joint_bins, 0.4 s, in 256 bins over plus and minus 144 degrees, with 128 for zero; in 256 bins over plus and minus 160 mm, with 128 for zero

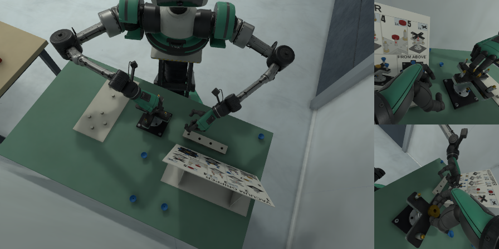R joints 92 56 -75 116 105 -67 -23, 425 -81 153, 0 -1 -100, 16 99 -1, 29, tips 15 25 124, 24 70 125, 7 69 125, -10 40 58, -21 40 53. L joints 75 70 -76 118 108 -32 31, 459 81 126, -25 -73 -64, -95 32 0, 24, tips 16 -20 107, 17 -74 107, 7 -44 74, -9 -40 66, -21 -39 59. Torso joints 233. Base. Camera 839 39 1004, -38 5 -92, -6 100 8

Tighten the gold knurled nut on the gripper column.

132 128 124 140 100 123 184 38 128 129 128 128 128 128 128 128 128 128 129 127 128 128 128 128 128 128 128 128 128 128 64 128 128 128 128 128 128 128 128 128 128 128 128 128 128 128 128 128 128 128
